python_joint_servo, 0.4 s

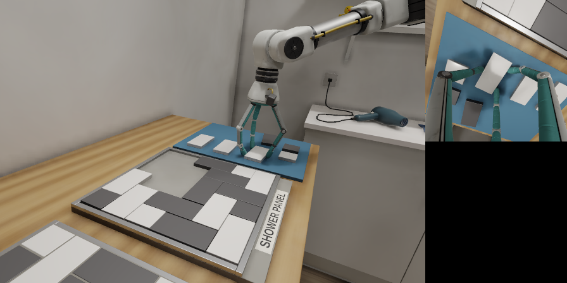R joints 94 74 -117 111 82 -69 46, 478 -444 22, 0 0 -100, 99 -13 0, 62, tips 0 -39 199, 31 19 199, -31 19 199. Torso joints 466. Base. Camera 373 253 303, 30 -88 -36, -93 -35 8
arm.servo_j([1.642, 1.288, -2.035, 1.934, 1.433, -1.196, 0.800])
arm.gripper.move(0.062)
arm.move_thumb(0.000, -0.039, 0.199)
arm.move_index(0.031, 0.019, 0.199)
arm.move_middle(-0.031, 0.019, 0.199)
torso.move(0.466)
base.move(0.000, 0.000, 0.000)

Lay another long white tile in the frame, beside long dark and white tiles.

arm.servo_j([1.658, 1.160, -1.974, 1.909, 1.527, -1.274, 1.186])
arm.gripper.move(0.047)
arm.move_thumb(0.000, -0.033, 0.199)
arm.move_index(0.030, 0.014, 0.199)
arm.move_middle(-0.030, 0.014, 0.198)
